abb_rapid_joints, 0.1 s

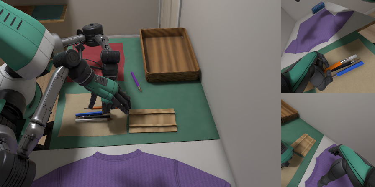R joints 144 56 -78 120 -88 98 -116, 473 -153 234, 0 0 -100, 100 0 0, 96, tips 15 -12 123, 21 106 124, 4 106 125, -13 107 122, -28 104 102. L joints 103 42 -71 117 102 -77 -2, 425 14 47, -17 11 -98, -17 98 13, 1, tips 18 -34 106, 19 -56 109, 7 -44 63, -10 -43 57, -22 -42 51. Torso joints 90. Base. Camera 589 -859 937, -1 74 -68, 100 2 0
T_ROB_R: MoveAbsJ [143.6,56.0,-78.4,120.1,-87.7,98.3,-115.9], vmax, fine, tool0;
T_ROB_R: g_MoveTo 96.0;
T_ROB_R: Set_thumb [14.9,-12.0,123.1];
T_ROB_R: Set_index [21.1,105.6,124.2];
T_ROB_R: Set_middle [3.9,106.3,125.3];
T_ROB_R: Set_ring [-12.6,106.7,121.6];
T_ROB_R: Set_little [-28.2,104.3,102.2];
T_ROB_L: MoveAbsJ [103.2,41.9,-70.5,117.5,101.6,-76.7,-1.6], vmax, fine, tool0;
T_ROB_L: g_MoveTo 1.1;
T_ROB_L: Set_thumb [17.7,-34.2,106.2];
T_ROB_L: Set_index [19.5,-56.2,108.5];
T_ROB_L: Set_middle [6.7,-44.4,63.4];
T_ROB_L: Set_ring [-9.7,-42.6,56.8];
T_ROB_L: Set_little [-21.9,-41.9,51.5];
Set_torso [89.9];
Set_base [0.0,0.0,0.0];

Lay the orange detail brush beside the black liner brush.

T_ROB_R: MoveAbsJ [143.6,55.9,-78.4,120.0,-87.7,98.3,-115.9], vmax, fine, tool0;
T_ROB_L: MoveAbsJ [101.1,43.5,-71.3,121.5,103.3,-77.1,-4.2], vmax, fine, tool0;
T_ROB_L: g_MoveTo 0.0;
T_ROB_L: Set_thumb [18.0,-39.2,103.9];
T_ROB_L: Set_index [19.9,-50.8,105.7];
T_ROB_L: Set_middle [6.6,-44.4,64.3];
T_ROB_L: Set_ring [-9.8,-42.7,56.6];
T_ROB_L: Set_little [-21.6,-42.0,51.4];
